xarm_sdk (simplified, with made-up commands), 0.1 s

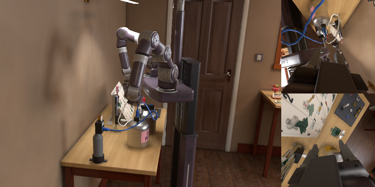R 191 -311 248, -22 -23 -95, -89 -36 30, 70. L 278 264 398, -17 -86 -48, 83 -39 40, 46. Base. Camera 548 1717 865, -20 -94 -28, -98 20 3
right.set_servo_cartesian([191.1, -310.8, 247.7, 162.6, -7.3, -65.8])
right.set_gripper_position(636)
left.set_servo_cartesian([278.2, 264.4, 398.1, 139.9, 51.4, 31.5])
left.set_gripper_position(418)
base.move(0.0, 0.0, 0.0)

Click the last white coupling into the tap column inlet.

right.set_servo_cartesian([204.0, -345.5, 284.3, 166.8, -7.8, -77.8])
left.set_servo_cartesian([278.5, 263.5, 398.2, 140.0, 51.4, 31.5])
